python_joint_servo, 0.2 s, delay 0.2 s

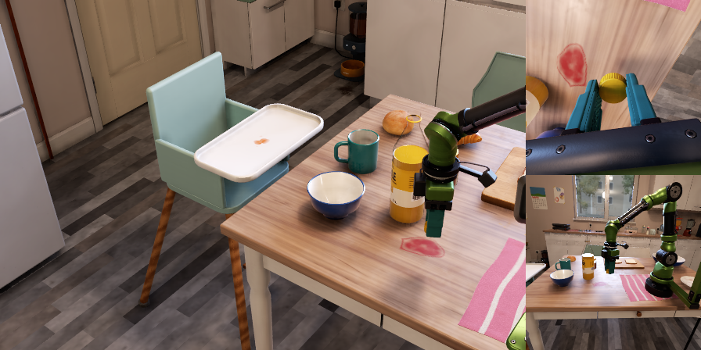R joints -2 5 1 122 -16 61 -42, 319 20 137, 1 0 -100, -49 87 0, 33. Camera -109 1012 990, 54 -62 -57, -77 -63 -6
arm.servo_j([-0.038, 0.091, 0.024, 2.138, -0.288, 1.060, -0.729])
arm.gripper.move(0.033)

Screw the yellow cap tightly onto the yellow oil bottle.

arm.servo_j([0.015, 0.043, 0.004, 1.875, -0.421, 1.447, -1.266])
arm.gripper.move(0.000)
